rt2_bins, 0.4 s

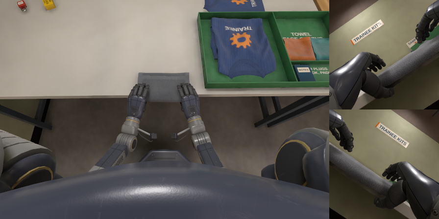R 428 -76 5, 81 21 -55, 53 14 83, 63, tips 15 8 124, 21 86 126, 4 86 125, -12 87 121, -28 88 109. L 426 87 6, 82 -19 -54, -53 12 -84, 64, tips 15 -9 125, 21 -88 126, 4 -87 125, -12 -86 122, -28 -88 109. Base. Head 0 69. Camera 88 0 684, 36 0 -93, 0 -100 0

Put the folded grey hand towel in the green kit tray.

0 129 128 134 129 126 128 91 128 128 128 128 126 128 129 127 128 128 128 128 128 128 128 129 129 134 128 127 128 93 128 132 128 128 128 128 128 128 128 128 128 128 128 128 128 128 128 128 128 128
